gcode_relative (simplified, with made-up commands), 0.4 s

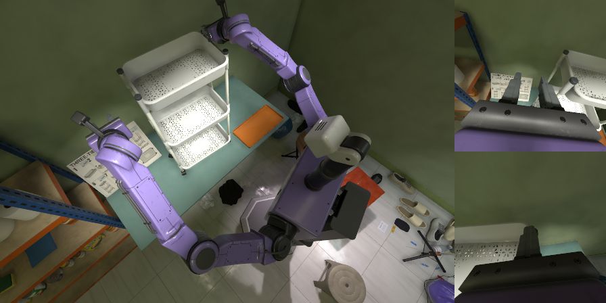R 692 -260 742, 88 -21 -42, -23 -97 0, 0. L 671 275 764, 88 -25 -41, -27 -96 0, 38. Base. Camera 173 350 1259, 26 -35 -90, -84 -55 -2

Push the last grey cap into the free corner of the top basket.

T1 G91 G1 X0.0 Y-0.1 Z-0.6 A0.1 B-0.3 C-0.1 S0.0
